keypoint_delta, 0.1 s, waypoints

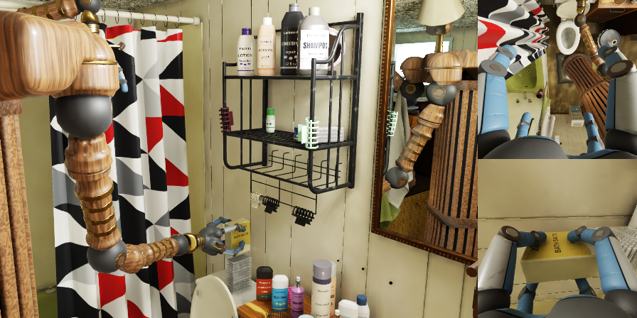R -9 657 1663, 78 10 61, -49 70 51, 65, tips 0 -43 177, 42 -2 177, -2 42 177, -42 3 177. L -504 45 1488, 0 100 0, 99 0 -13, 195, tips 0 110 179, 110 0 179, 0 -110 179, -110 0 179. Camera 1701, 0 20 98, 100 0 0

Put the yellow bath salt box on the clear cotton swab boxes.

R501508501493511506507490491t499514494i483514493m515481492r517485493 L500500500500499501500500501
